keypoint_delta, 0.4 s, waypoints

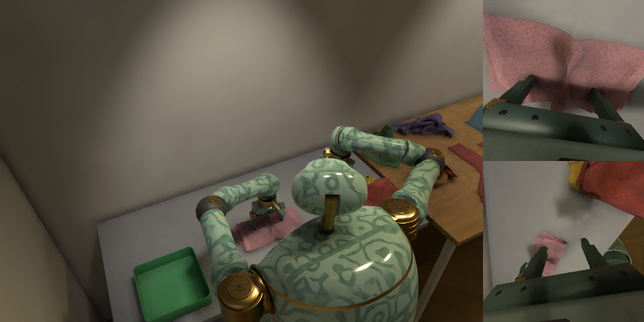R 268 941 990, -13 99 11, 84 17 -52, 66. L 40 1133 967, 0 100 0, -93 0 -37, 105. Base. Camera 1152, -4 64 77, 100 6 0

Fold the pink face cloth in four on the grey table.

R490507506516503505493498488 L498494499497501503507499500 B500500500
